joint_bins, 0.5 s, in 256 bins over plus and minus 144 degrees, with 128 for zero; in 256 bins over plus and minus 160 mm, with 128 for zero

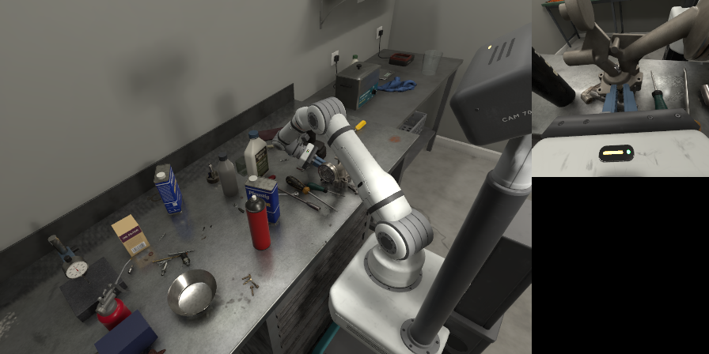R joints 19 53 82 -32 101 -22, 464 -264 66, -86 -26 -44, -27 96 -4, 10. Torso joints 526. Base. Camera -51 585 853, 56 -53 -64, -74 -66 -10

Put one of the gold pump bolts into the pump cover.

128 128 128 128 128 128 58 128 128 128 128
